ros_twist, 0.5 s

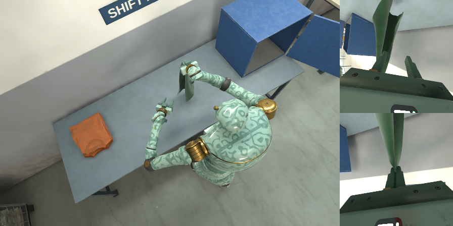R 589 -11 513, 86 -12 -49, 10 99 -7, 3. L 487 188 326, 62 -69 -39, 74 67 1, 50. Base. Camera -120 364 1547, 39 -10 -92, -48 -87 -11

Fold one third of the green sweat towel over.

right_twist: {linear: {x: 0.000, y: 0.000, z: 0.000}, angular: {x: -0.53, y: 0.07, z: 0.30}}
right_gripper: {position: 0.000}
left_twist: {linear: {x: 0.028, y: 0.001, z: 0.005}, angular: {x: 0.00, y: 0.01, z: -0.19}}
left_gripper: {position: 0.050}
cmd_vel: {linear: {x: 0.000, y: 0.000}, angular: {z: 0.000}}
